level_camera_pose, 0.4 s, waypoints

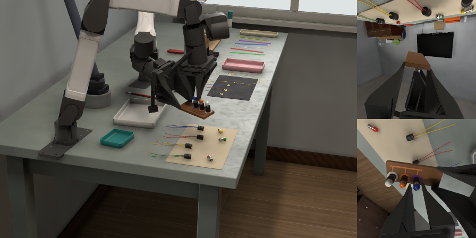R 63 576 1568, 17 98 13, -87 9 48, 19. L 32 606 1599, 69 22 -69, 72 -24 65, 41. Camera 714, 1 38 92, 100 -3 0
R516644642517598513413509548019 L508652650569522431572476565041

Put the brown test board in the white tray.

R516644642517598512416508553009 L508652650569522431573477565032
